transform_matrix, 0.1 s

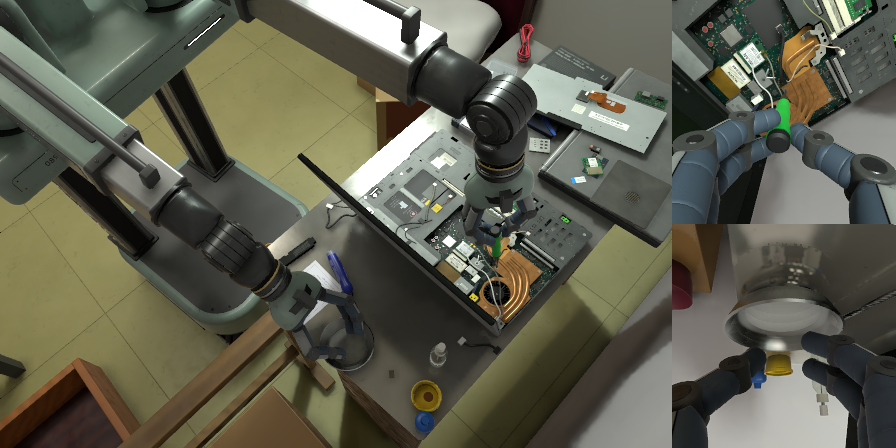R 681 -124 45, 70 10 -71, -15 99 -1, 26, tips 0 -22 146, 12 21 146, -12 21 147. L 787 131 140, 19 -1 -98, 71 70 13, 6, tips 0 11 145, 12 -11 146, -12 -13 146. Camera 864 -259 828, -36 32 -87, 78 62 -10
right matrix: -0.697 -0.147 0.702 0.681 -0.109 0.989 0.099 -0.124 -0.709 -0.008 -0.705 0.045; gripper: 0.026; thumb: 0.000 -0.022 0.146; index: 0.012 0.021 0.146; middle: -0.012 0.021 0.147
left matrix: -0.682 0.706 0.193 0.787 0.718 0.696 -0.008 0.131 -0.140 0.133 -0.981 0.140; gripper: 0.006; thumb: 0.000 0.011 0.145; index: 0.012 -0.011 0.146; middle: -0.012 -0.013 0.146

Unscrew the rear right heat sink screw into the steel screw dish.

right matrix: -0.697 -0.147 0.702 0.681 -0.109 0.989 0.099 -0.124 -0.708 -0.008 -0.706 0.045
left matrix: -0.974 0.116 0.193 0.790 0.116 0.993 -0.009 0.133 -0.193 0.014 -0.981 0.137; gripper: 0.000; thumb: 0.000 -0.003 0.138; index: 0.012 0.001 0.141; middle: -0.012 0.000 0.141
